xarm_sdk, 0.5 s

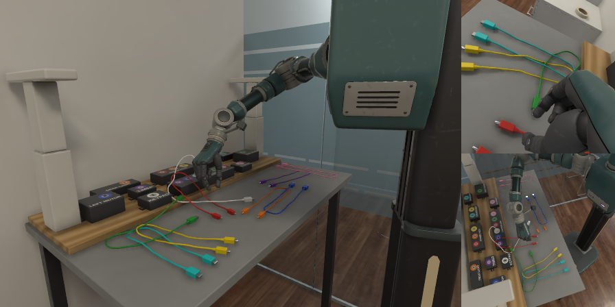R 431 -148 100, -20 8 -98, 44 90 -1, 11, tips 15 28 125, 15 65 125, 7 44 75, -10 40 66, -21 39 60. Base. Camera 114 625 402, 31 -92 -23, -95 -31 -1
arm.set_servo_cartesian([431.4, -148.4, 100.1, -179.3, -12.4, 153.9])
arm.set_gripper_position(98)
arm.move_thumb(15.5, 28.2, 124.8)
arm.move_index(15.0, 65.0, 125.0)
arm.move_middle(6.6, 43.6, 74.7)
arm.move_ring(-10.3, 40.3, 66.5)
arm.move_little(-21.2, 39.5, 59.6)
base.move(0.0, 0.0, 0.0)

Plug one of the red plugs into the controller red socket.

arm.set_servo_cartesian([425.2, -141.1, 57.5, -179.7, -15.4, 157.7])
arm.set_gripper_position(100)
arm.move_thumb(15.4, 28.4, 124.7)
arm.move_index(14.7, 64.8, 124.9)
arm.move_middle(6.6, 43.7, 74.9)
arm.move_ring(-10.3, 40.3, 66.4)
arm.move_little(-20.9, 39.5, 59.7)
base.move(-0.1, 0.0, 0.0)
